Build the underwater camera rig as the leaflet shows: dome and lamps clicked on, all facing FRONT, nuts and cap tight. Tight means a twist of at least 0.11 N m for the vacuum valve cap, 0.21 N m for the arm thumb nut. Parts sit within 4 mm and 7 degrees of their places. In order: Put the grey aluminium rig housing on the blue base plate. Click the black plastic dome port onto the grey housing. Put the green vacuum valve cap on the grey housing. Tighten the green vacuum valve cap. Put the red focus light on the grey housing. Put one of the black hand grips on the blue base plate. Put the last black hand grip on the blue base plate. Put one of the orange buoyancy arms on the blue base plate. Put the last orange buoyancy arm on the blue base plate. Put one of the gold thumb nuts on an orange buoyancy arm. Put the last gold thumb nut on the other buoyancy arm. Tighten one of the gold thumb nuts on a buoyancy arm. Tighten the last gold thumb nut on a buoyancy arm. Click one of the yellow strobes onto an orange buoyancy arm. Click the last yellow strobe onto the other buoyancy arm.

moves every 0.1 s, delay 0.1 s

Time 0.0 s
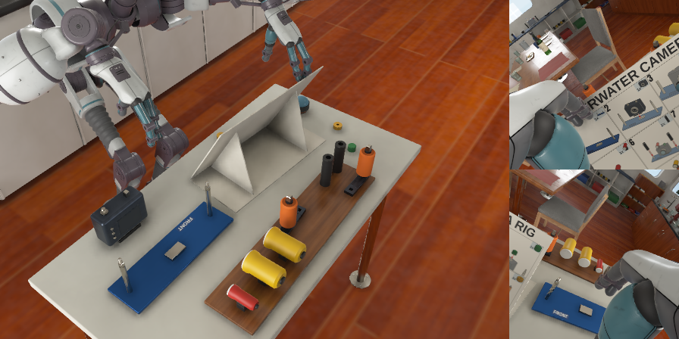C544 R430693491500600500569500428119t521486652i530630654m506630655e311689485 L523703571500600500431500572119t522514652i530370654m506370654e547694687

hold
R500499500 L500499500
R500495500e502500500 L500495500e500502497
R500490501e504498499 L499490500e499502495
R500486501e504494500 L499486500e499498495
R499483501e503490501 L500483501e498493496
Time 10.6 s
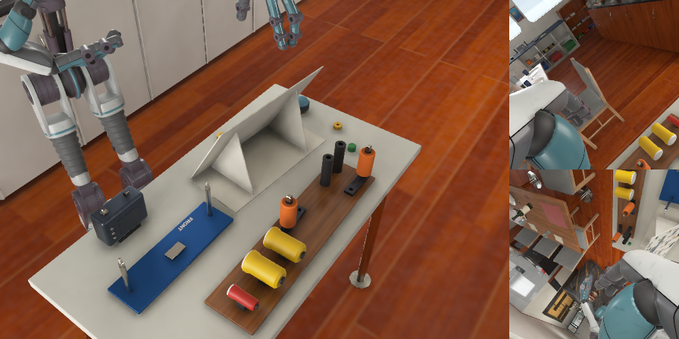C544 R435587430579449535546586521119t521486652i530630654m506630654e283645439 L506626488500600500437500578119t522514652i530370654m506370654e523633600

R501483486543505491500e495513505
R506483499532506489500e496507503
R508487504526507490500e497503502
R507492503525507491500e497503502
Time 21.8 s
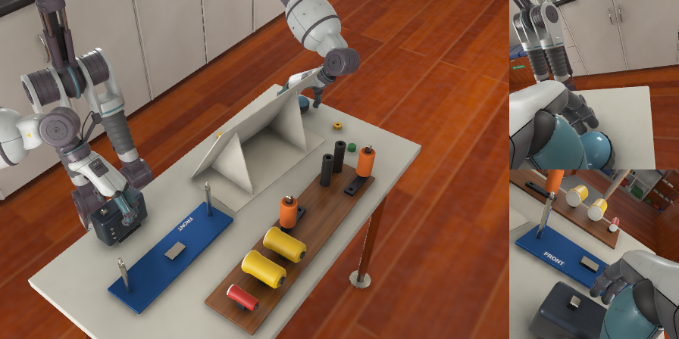C544 R412741467495600504579507439082t522506653i534609655m509609654e279687463 L542759600503598520599500488080t522492653i534392655m509392654e507661660

Rt500509500i500491500m500490500 Lt500490500i500510500m500510500
Rt500511500i500489500m500489500 Lt500489500i500511500m500511500
Rt500510500i500489500m500489500 Lt500490500i500511500m500511500
Rt500510500i500489500m500489500 Lt500491500i500511500m500511500
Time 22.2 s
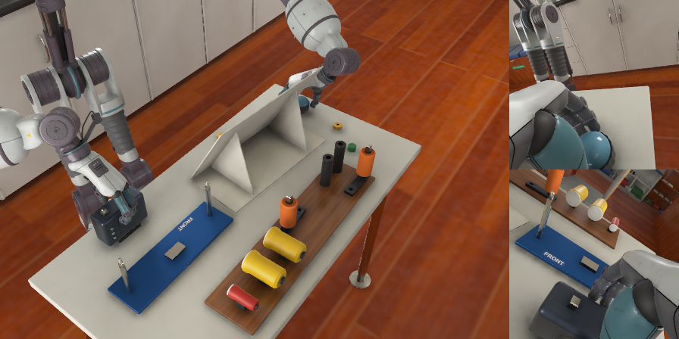C544 R412741467495600504579507439062t522516654i534598655m509598655e279687463 L542759600503598520599500488058t522481653i534403655m509403655e507661660

Rt500509500i500495500m500495500 Lt500502500i500501500m501500500
Rt500504499i500497499m500497499 Lt501487498i499505499m500505498
R499500500t501520496i499490498m500491497 Lt502471494i499511497m500511496
Rt502534491i498483496m499483494 Lt503460489i498518496m499518494
R500497500t503539490i498481496m499481494 L500497500t503462490
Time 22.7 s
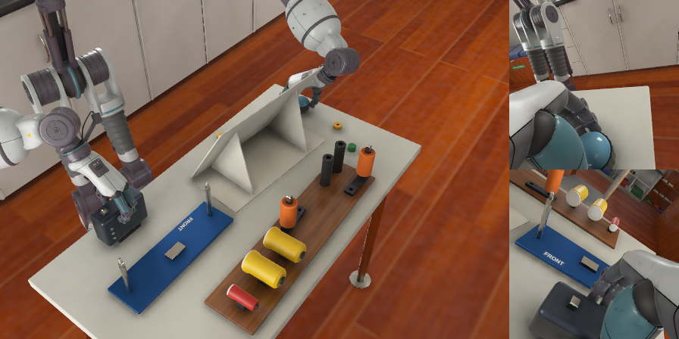C544 R412741467495600504579507439054t522519653i534594655m509594655e279687463 L542759600503598520599500488052t522479653i534407655m509406654e507661660

R500494499t504541489i498478495m499479494 L500492500t503460489i498521496m499521494
R505488497t504540489i498478495m499479494 L500483500t503461489
R511480494 L500474500
R522477489 L500471501
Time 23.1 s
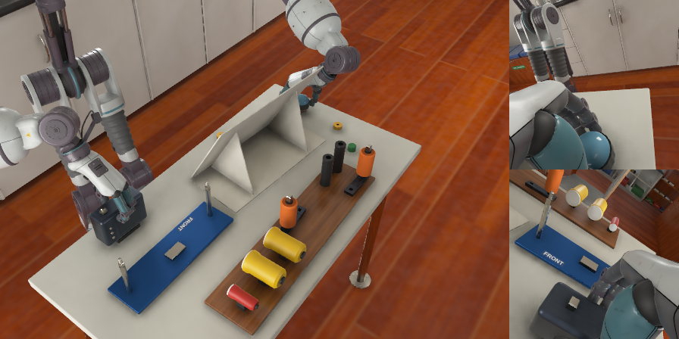C544 R412740466494600504579507439050t521521653i533592654m509592654e279687462 L542756600503598520599499487051t522478653i534408655m509406654e507659661

R533478481500499499500t504539490i498480496m500481494 L500478501
R543483476t503537490i499481496 L500487501
R548485473t503535491m500483494e547504487
R549487473t503533492i499483496m499483495e548502488
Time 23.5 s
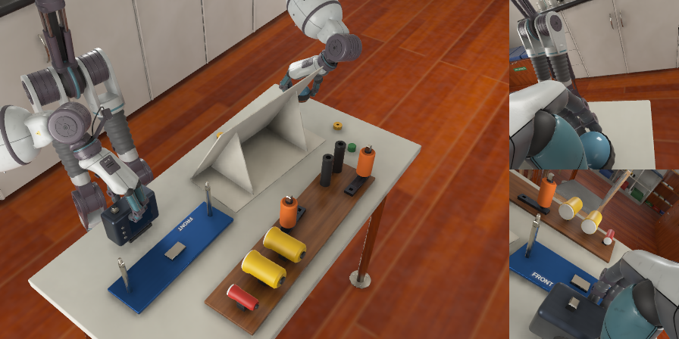C544 R421733461495600504579506439050t522521653i533592655m509591655e291688459 L542747600503598520599499487051t522478653i534408655m509406654e508654664

R548487473t502531493m499484496e547500489
R543491476499499499500t502530494i498484497m499485496e542500493
R534498481t502529494i498485497e533501496
R522503488t502528494m499486495e521502499
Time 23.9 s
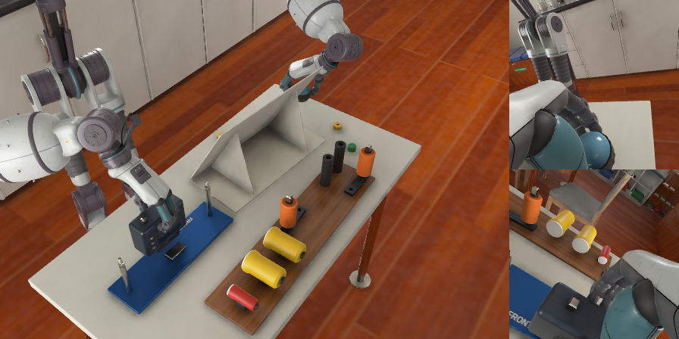C544 R443729448495600504580507440050t521521653i534592655m509592655e310689454 L542746600503598520599500488051t522478653i534408655m509406654e508654664

R511505494t502527494i499486497e510502501
R503503498t502528494i499485497
R500500500t502530493i499484496m500485495
Rt503533492i498483496m500483495
